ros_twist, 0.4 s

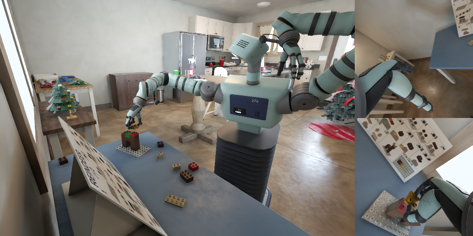R 569 -415 865, 0 0 -100, 100 -9 0, 16, tips 14 19 91, 14 58 91, 5 38 53. L 329 151 1136, 0 0 -100, -82 -57 0, 81, tips 13 10 103, 18 -89 104, 3 -90 105. Base. Camera 1060 188 1194, -77 -54 -34, -58 82 0

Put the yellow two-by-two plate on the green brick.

right_twist: {linear: {x: 0.006, y: -0.093, z: -0.060}, angular: {x: 0.00, y: -0.01, z: 0.34}}
right_gripper: {position: 0.001}
right_thumb: {thumb_x: 0.000, thumb_y: 0.000, thumb_z: 0.000}
right_index: {index_x: 0.000, index_y: 0.000, index_z: 0.000}
right_middle: {middle_x: 0.000, middle_y: 0.000, middle_z: 0.000}
left_twist: {linear: {x: 0.000, y: -0.001, z: 0.000}, angular: {x: 0.00, y: 0.00, z: 0.00}}
left_gripper: {position: 0.081}
left_thumb: {thumb_x: 0.000, thumb_y: 0.000, thumb_z: 0.000}
left_index: {index_x: 0.000, index_y: 0.000, index_z: 0.000}
left_middle: {middle_x: 0.000, middle_y: 0.000, middle_z: 0.000}
cmd_vel: {linear: {x: 0.000, y: 0.000}, angular: {z: 0.000}}
